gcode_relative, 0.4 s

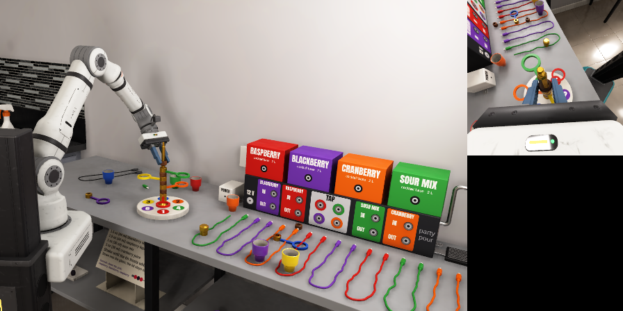R 445 -318 1070, -50 -45 -74, -67 74 0, 26. Base. Camera -1110 -522 1518, 97 -5 -26, -4 -100 5

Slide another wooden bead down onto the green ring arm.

G91 G1 X-0.7 Y0.3 Z-8.0 A0.0 B0.0 C0.0 S0.9
